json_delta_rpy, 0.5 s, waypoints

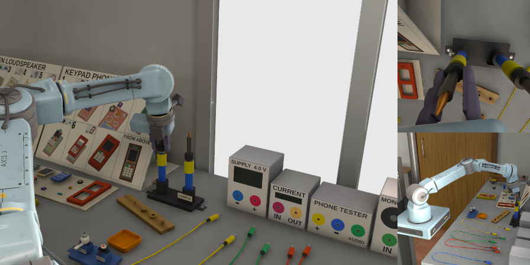R 662 220 150, 33 10 -94, 30 -95 0, 22. Camera -170 -381 568, 80 48 -35, 52 -85 2

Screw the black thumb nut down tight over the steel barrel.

{"arm": {"position": {"x": -7.1, "y": 4.1, "z": 0.9}, "rotation": {"roll": 0.0, "pitch": -1.1, "yaw": -50.8}, "grip": 0.18}}
